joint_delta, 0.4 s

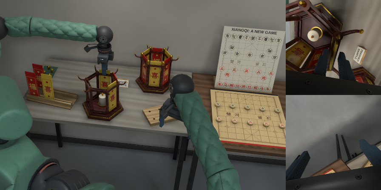R joints 151 79 -121 127 -64 106 -131, 499 -434 300, 0 -1 -100, 0 100 -1, 110. L joints 115 35 -107 98 110 -85 -7, 785 105 196, 0 1 -100, 92 39 0, 22. Torso joints 461. Base. Camera -432 -790 1256, 68 37 -63, 51 -86 4

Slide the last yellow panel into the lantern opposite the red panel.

R500501500501500500500500 L519513513504515474491500 T501 B500500500
